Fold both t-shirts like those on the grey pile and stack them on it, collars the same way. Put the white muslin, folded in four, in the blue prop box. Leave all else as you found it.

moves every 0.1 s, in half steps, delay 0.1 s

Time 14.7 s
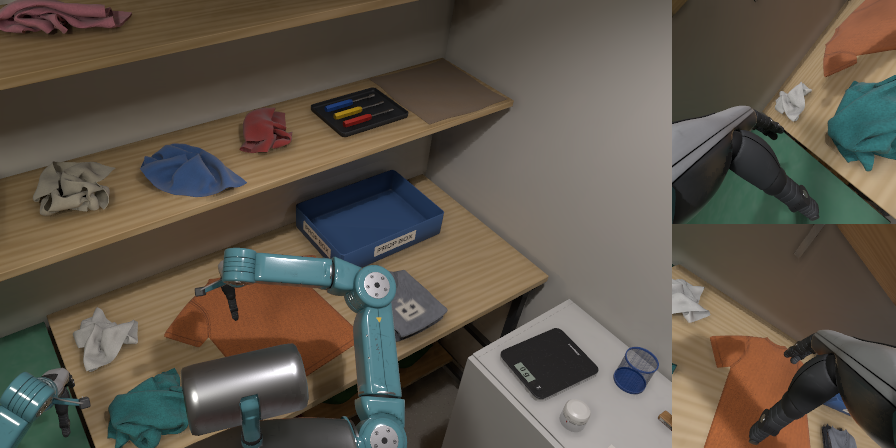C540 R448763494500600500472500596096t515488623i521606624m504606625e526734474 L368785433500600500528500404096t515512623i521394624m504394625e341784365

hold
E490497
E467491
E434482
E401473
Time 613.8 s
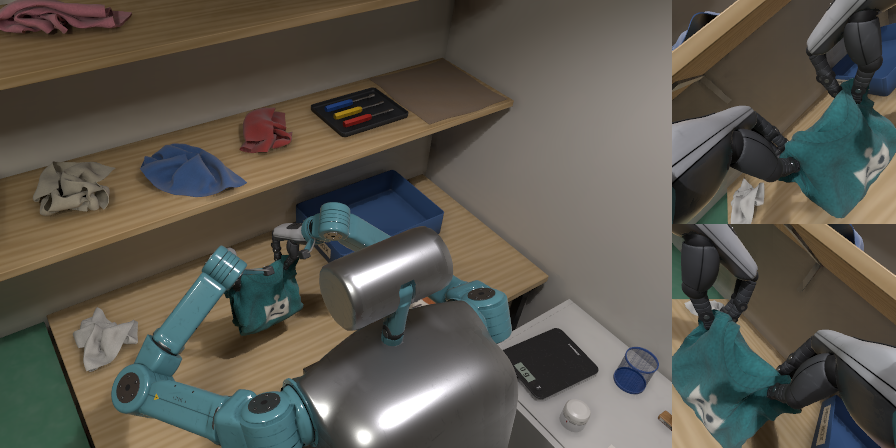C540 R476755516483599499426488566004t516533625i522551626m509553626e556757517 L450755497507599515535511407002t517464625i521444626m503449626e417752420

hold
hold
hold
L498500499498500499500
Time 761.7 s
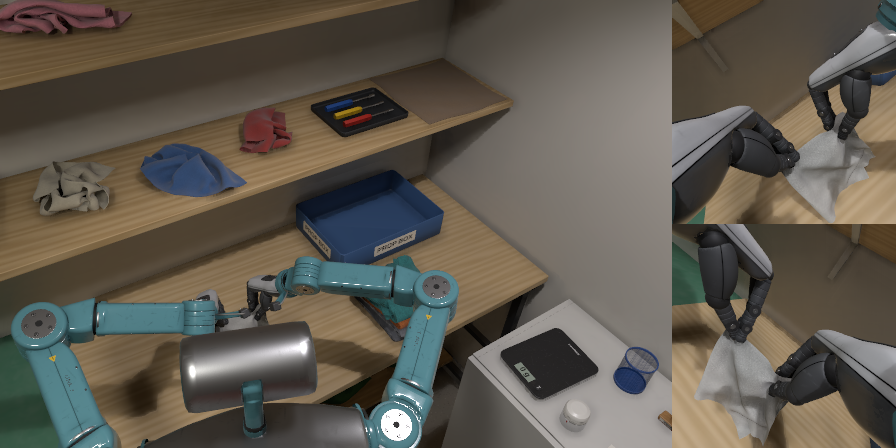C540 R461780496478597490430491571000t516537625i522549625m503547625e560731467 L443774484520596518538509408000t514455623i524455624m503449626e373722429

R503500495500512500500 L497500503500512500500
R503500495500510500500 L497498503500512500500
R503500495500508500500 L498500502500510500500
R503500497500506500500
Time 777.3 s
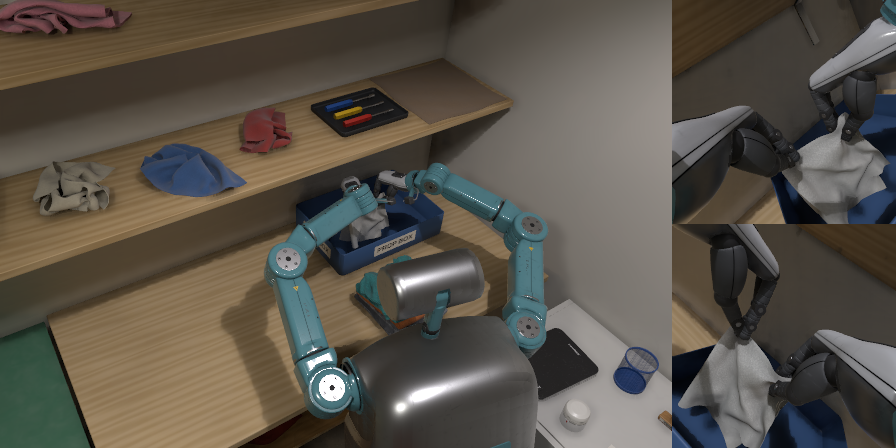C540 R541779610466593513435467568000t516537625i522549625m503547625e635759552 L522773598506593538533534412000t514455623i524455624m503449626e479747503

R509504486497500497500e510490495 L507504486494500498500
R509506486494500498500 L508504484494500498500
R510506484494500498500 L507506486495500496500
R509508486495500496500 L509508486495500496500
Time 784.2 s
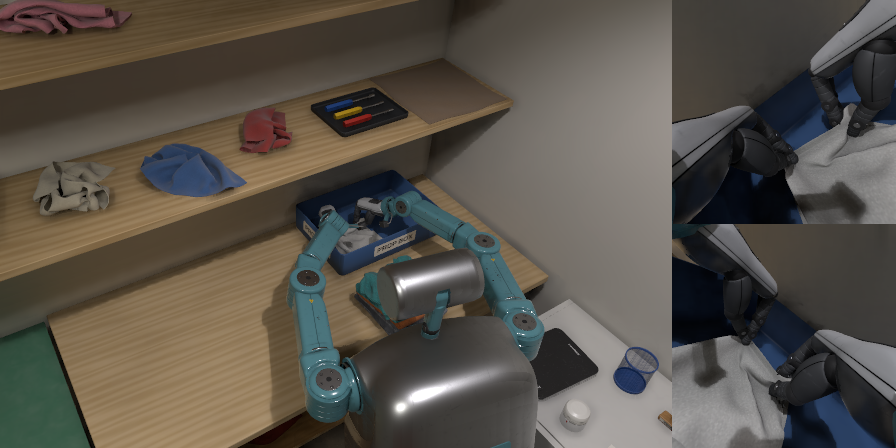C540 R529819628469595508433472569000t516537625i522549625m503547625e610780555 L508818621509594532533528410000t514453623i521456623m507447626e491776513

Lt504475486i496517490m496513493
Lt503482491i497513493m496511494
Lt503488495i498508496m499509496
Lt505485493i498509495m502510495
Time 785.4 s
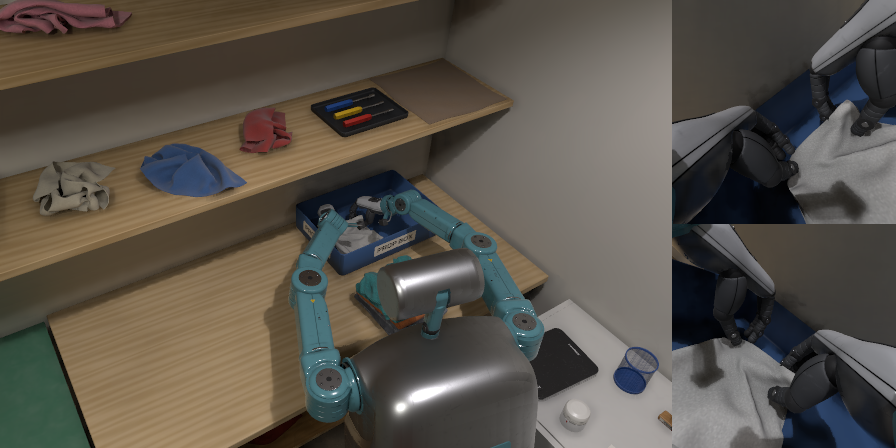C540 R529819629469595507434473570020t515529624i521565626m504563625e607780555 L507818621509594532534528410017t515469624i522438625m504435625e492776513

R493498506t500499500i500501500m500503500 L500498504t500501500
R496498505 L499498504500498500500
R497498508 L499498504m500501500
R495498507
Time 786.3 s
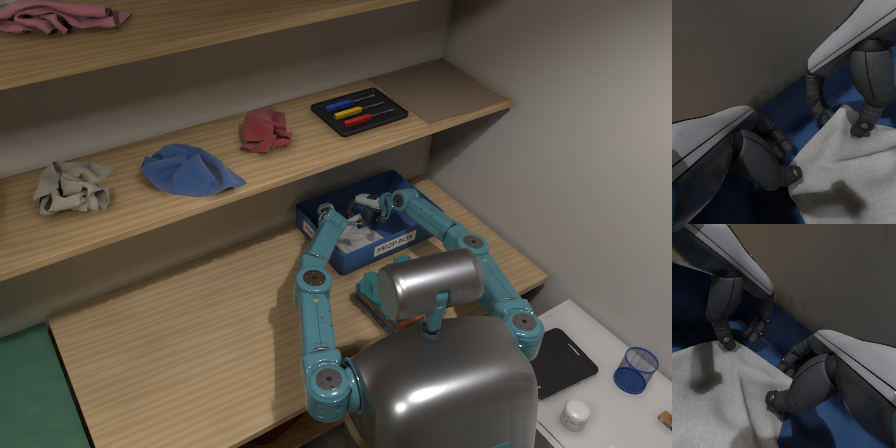C540 R527818631469595508434473570027t515526625i521568625m504568625e601780554 L507817622509594532534528410023t515472624i521435625m504435625e495777513

R504496506t500498500i500502500m500502500 L500494500t500503500i500496500m500497500
R511492510t500492500i500508500m500508500 L500488500t500508500i500492500m500492500
R512488509t500490500i500510500m500510500 L500484500
R512484507i500507500 L500482500
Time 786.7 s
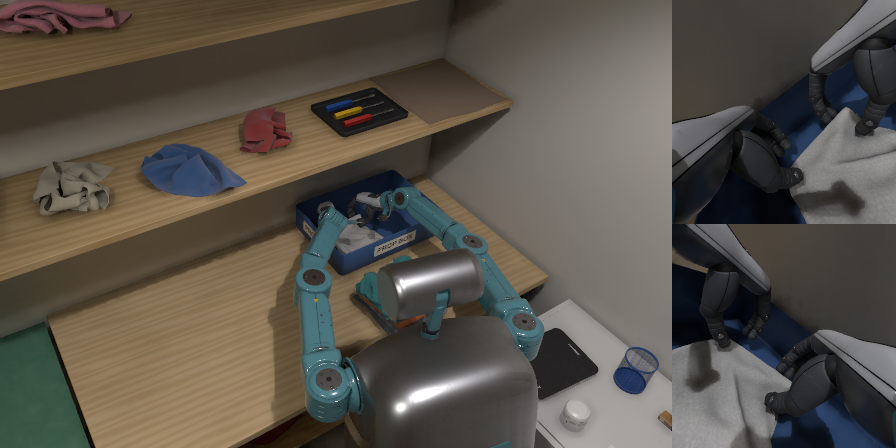C540 R529817633469595508434473570036t515522625i521573626m504573625e600779553 L507816622509594532534528410033t515477624i521429625m504429625e495776513

R511478504 L500478500
R509474503 L501476498
R508472503 L501474498
R506470500 L501472498
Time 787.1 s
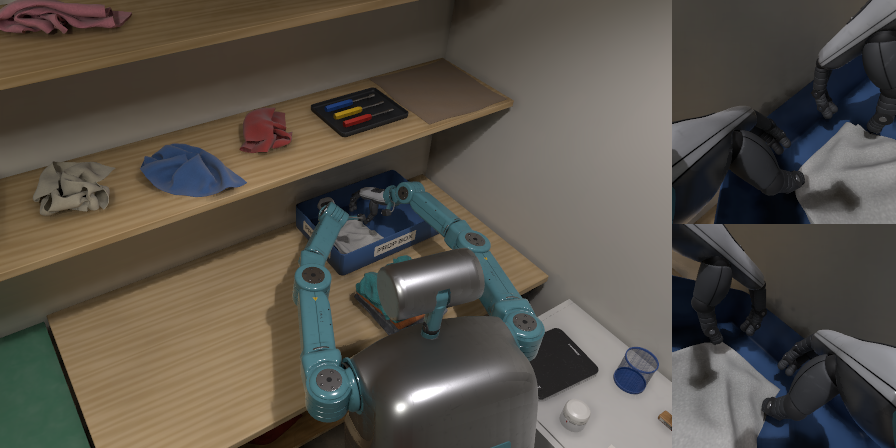C540 R531812633469595508434472570047t515516625i521577626m504578625e601777554 L507811622509594532534528410038t515480624i521427625m504427625e495774513

R508468501 L501470496
R508470501 L502472494
R509472499498500499500 L503472492
R510470495 L504472489
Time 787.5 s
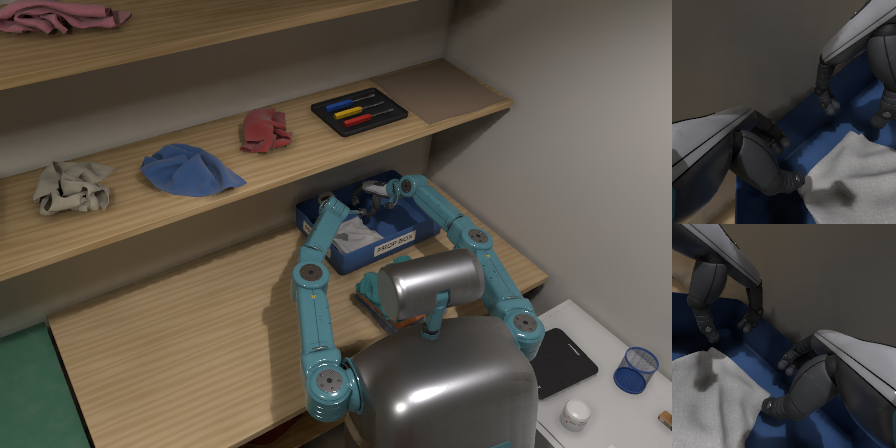C540 R533806634469595508434473570047t515516625i521577626m504578625e602774554 L507805621509594532534528410038t515480624i521427625m504427625e493771513

R511470487499500497500 L506472483498500499500
R513472483497500497500e533478504 L508472479496500499500
R513472481e537476503 L508472477
R514472480498500499500 L507474475499500497500
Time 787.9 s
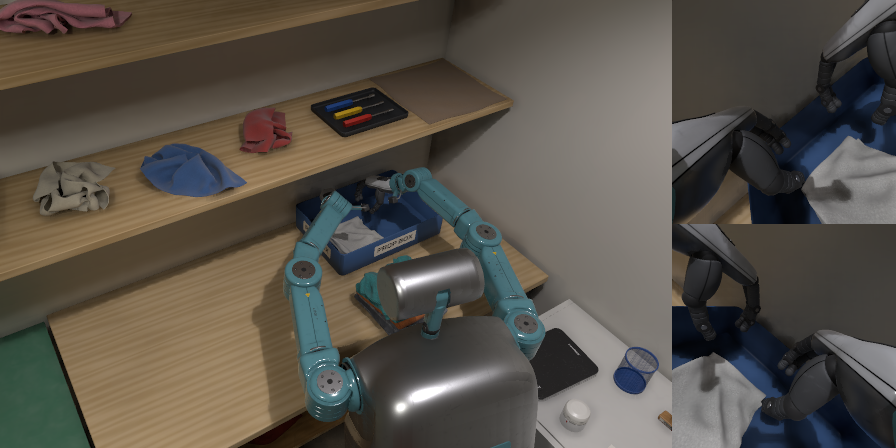C540 R535799631471595506433475570047t515516625i521577626m504578625e607770555 L509799618509595531534526410038t515480624i521427625m504427625e489767512

R514474480498500499500 L509476476
R513474481496500499500 L509476476496502499500
R513476481495498496500 L509476476492502497500
R513476481491498495500 L508476477491500495500
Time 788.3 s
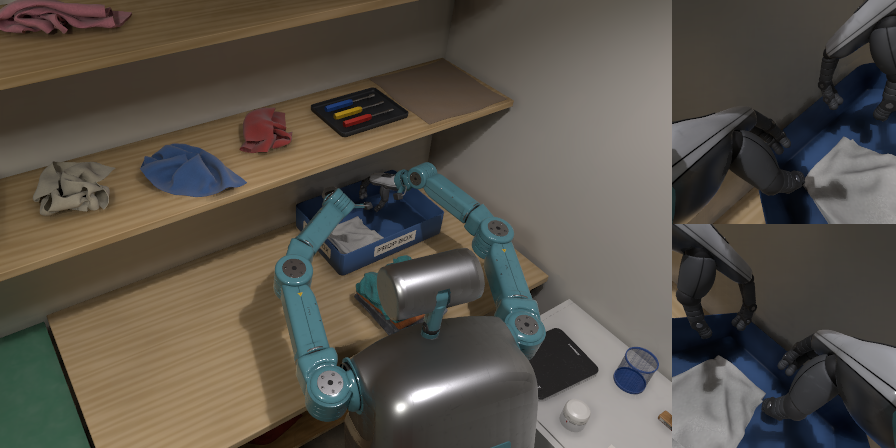C540 R538794627471596504433477571047t515516625i521577626m504578625e615766555 L510794612510595530534525409038t515480624i521427625m504427625e483763509

R513476483491500495500 L508478479491500495500
R514478484491500495500 L508478479491500495500
R514480484491500495500 L509478480491500495500
R513480481491500495500 L509480480491500495500
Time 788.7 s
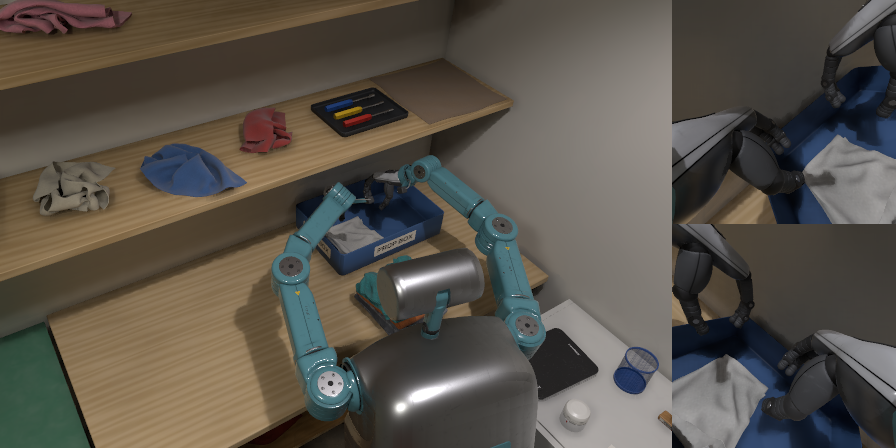C540 R541789623475597499432484571047t515516625i521578626m504578625e617763555 L512789607514596524535518408038t515480624i521427625m504427625e482760508

R513482483491500495500 L508482479491500495500
R513482483491500495500 L507482481491500495500
R513484483493500495500 L507484481491500495500
R512486485493500495500 L506488483493500495500
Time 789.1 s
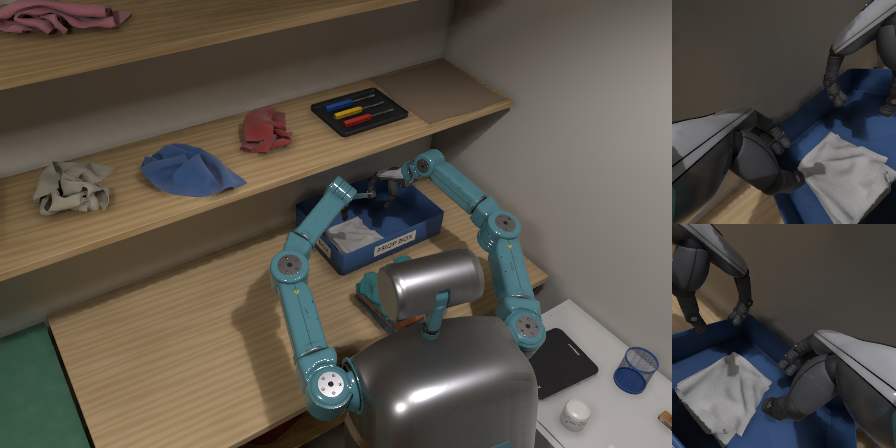C540 R544785619479597493432491572047t515516625i521578626m504578625e617760554 L514785603518597518536510407038t515480624i521427625m504427625e482757508

R511488487493500495500 L506488485495500496500
R507490488495500496500 L506488485495500496500
R505494491496500499500
hold
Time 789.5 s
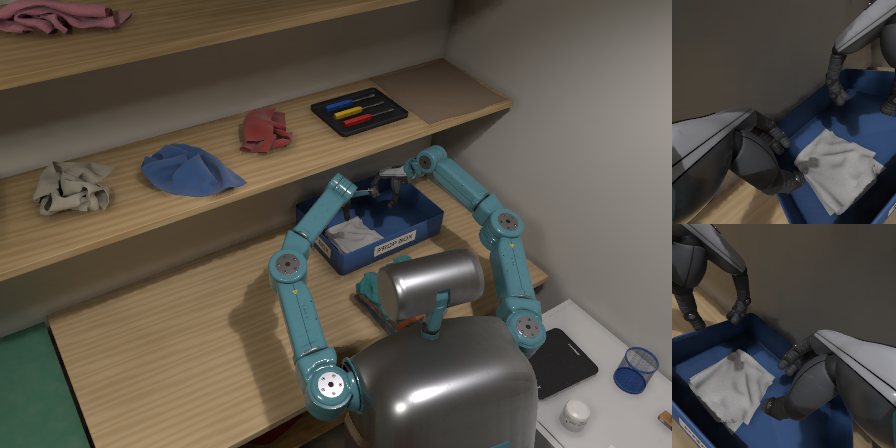C540 R546783616482598489431495573047t515516625i521578626m504578625e619758554 L516782599521597514536506407038t515480624i521427625m504427625e481756507

hold
hold
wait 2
R509494488501500498500t500495500i500505500m500504500 L501494485497500501500t500506500i500494500m500494500
R519488477500502496500t500489500i500511500m500510500 L505488470495500502500t500511500i500488500m500488500
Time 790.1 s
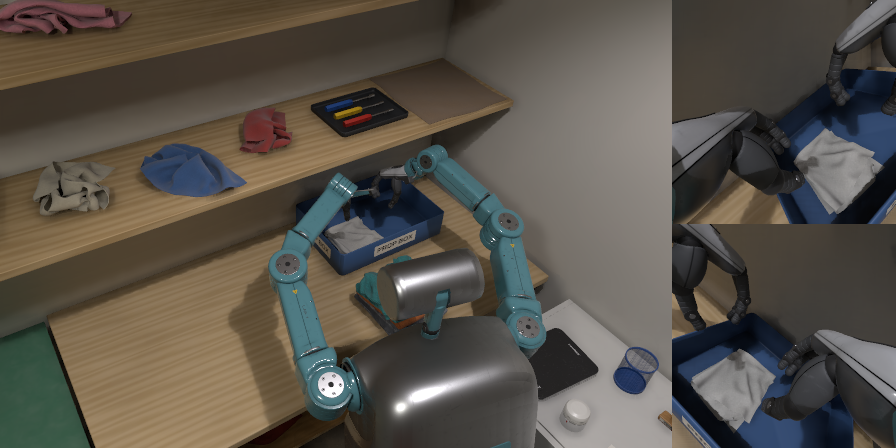C540 R547782616481598488431496573047t515516625i521578626m504578625e619757554 L516782599521597514536506407038t515480624i521427625m504427625e481756507

R528482470500504496500t500485500i500515500m500515500e546482491 L506482460495500502500t500515500i500484500m500484500
R528482465500504496500t500483500i500516500m500517500 L505482457495500502500t500517500i500483500m500483500
R528482464500504496500t500483499i500516499m500517500 L504482455495500502500t500516500i500483500m500483500e477476481
R531482462498506495500t500487498i500511499m500513500 L505480453495500502500t500517499i500485499m500484500
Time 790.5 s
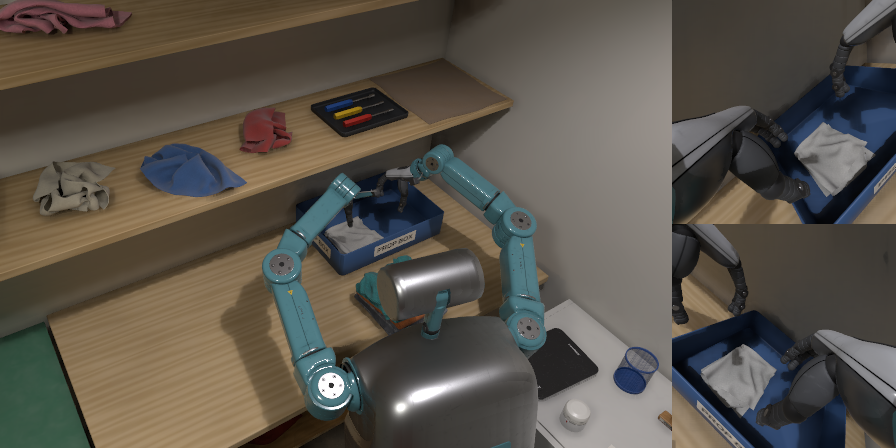C540 R552779610484598489433498574078t515500625i521594626m504594625e627754552 L517779592519598511536503407071t515496625i521409625m504409625e477753504

R532480459498506495500i500506499m500507500 L506480449494502504500
R532480459498504495500 L505482446492502504500t500506499
R531482456498504495500 L504482444492500504500
R530482453498506493500 L504480442492500504500
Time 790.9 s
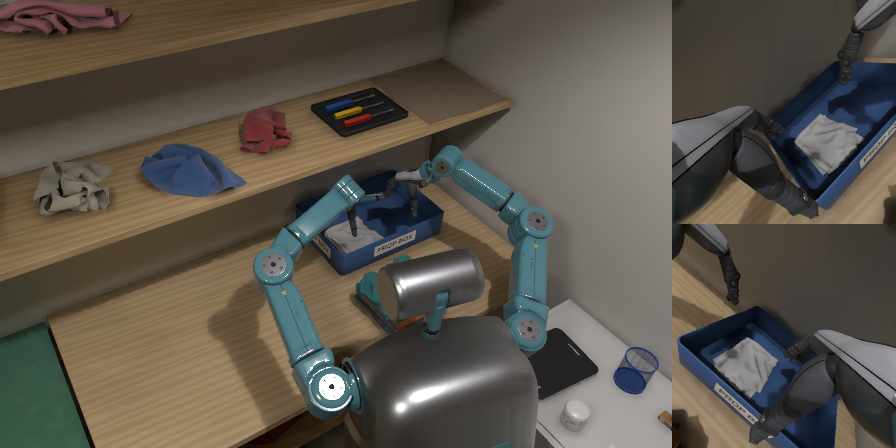C540 R558775601487599489436501577096t515488623i521605624m504606626e637752550 L518775581517598507535501406096t515512623i521394624m504394626e472748500

R528482453498506493500 L503482439493500502500
R528484453498504493500e530480481 L501484439493500502500
R528484453500504494500 L501486439492498504500
R528484453500504496500 L501484439e485478477
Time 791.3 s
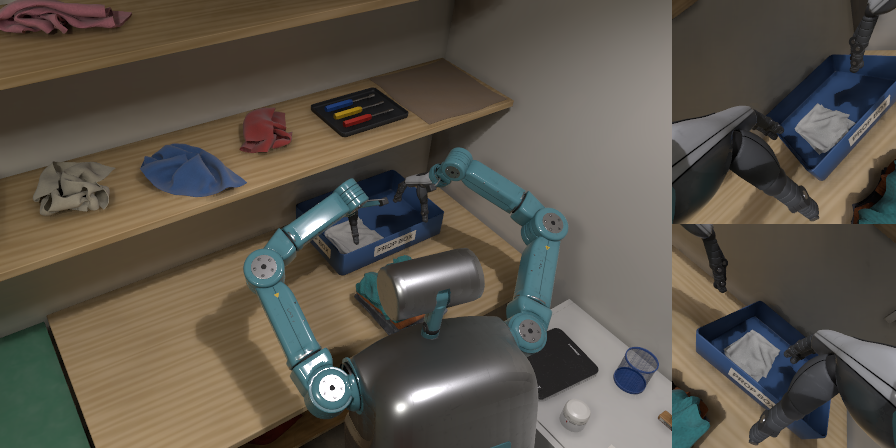C540 R565772591491599488439504579096t515488623i521606624m504606626e644749546 L518772568515599503536497407096t515512623i521394624m504394626e467745496

R525486454498504495500 L501486439495498502500e486476476
R525486456498504493500 L497488439493498502500
R523488455500504494500 L497488439493498502500
R522488457500504496500 L498488442494498504500
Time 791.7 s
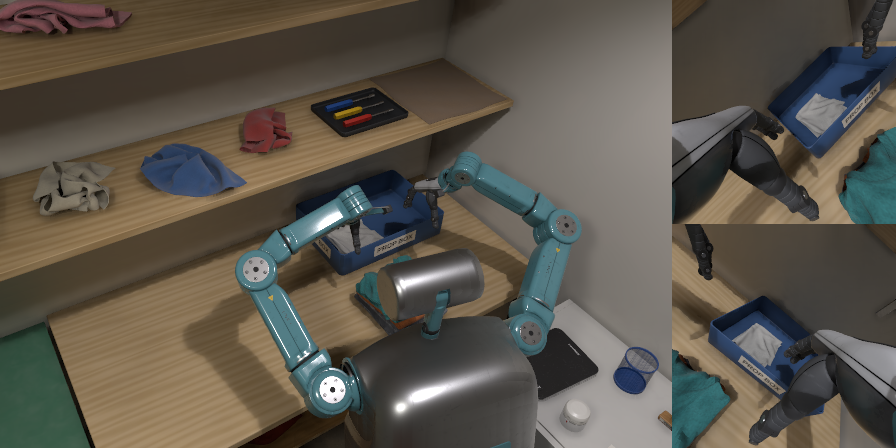C540 R571769581495599489442506581096t515488623i521606624m504606626e650747542 L518769554513599500537495407096t515512623i521394624m504394626e464741491

R520488458500502496500 L497490444
R518490462500502494500 L496490447495500502500
R515492465500504494500 L495492451495498502500
R514494467500504496500 L496494454495498502500
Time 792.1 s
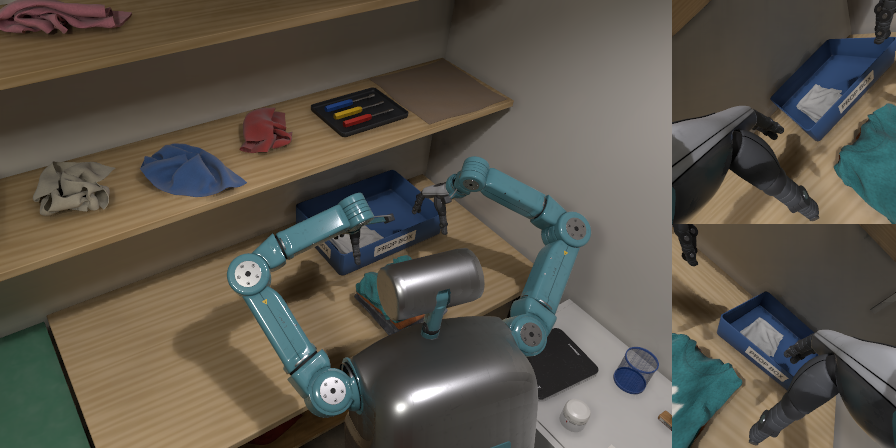C540 R575766572498599490444508583096t515488623i521606624m504606626e655745539 L517766542511599497538493408096t515512623i521394624m504394626e460739486

R514496469499502497500 L496494458
R510496474499502497500 L496494464496500500500e494480476
R506496485499502497500 L499498478
R502498494 L501498492
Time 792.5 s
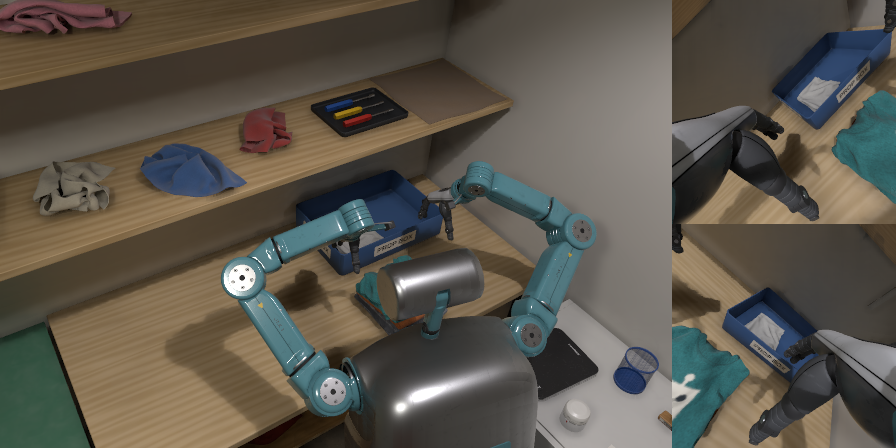C540 R578765566500599489447509584096t515488623i521606624m504606626e657744537 L516765533510599494539491409096t515512623i521394624m504394626e458736482

hold
hold
L500500500
hold
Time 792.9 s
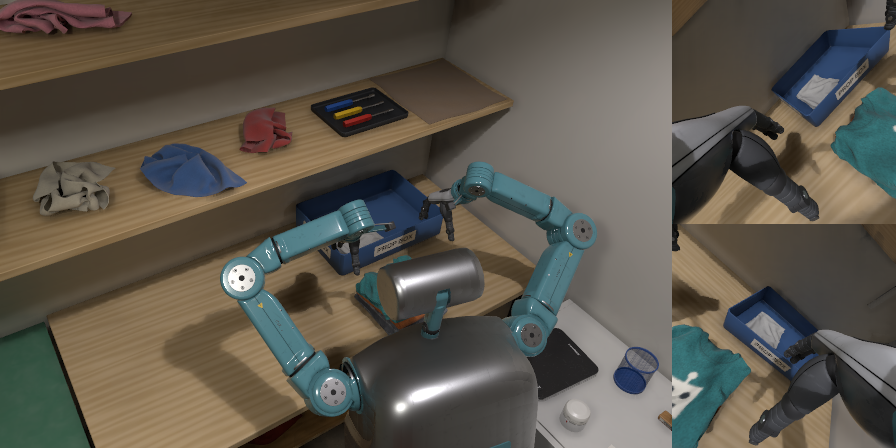C540 R578765565501599489447510584096t515488623i521606624m504606626e657744537 L517765532510599493539490409096t515512623i521394624m504394626e458735481

hold
hold
hold
hold
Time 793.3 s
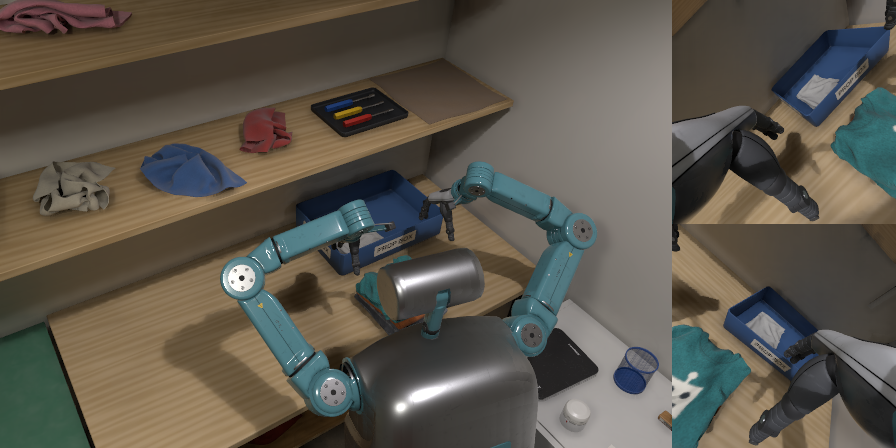C540 R578765565501599489447510584096t515488623i521606624m504606626e657744537 L517765532510599493539490409096t515512623i521394624m504394626e458735481

hold
hold
hold
hold
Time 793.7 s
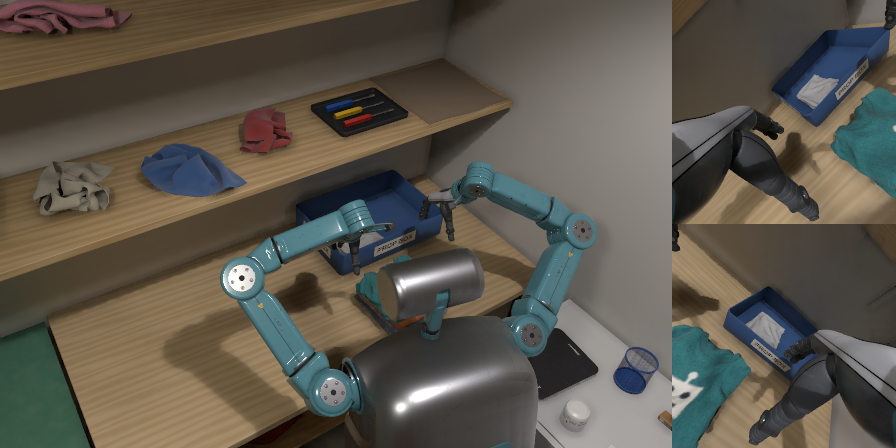C540 R578765565501599489447510584096t515488623i521606624m504606626e657744537 L517765532510599493539490409096t515512623i521394624m504394626e458735481

done
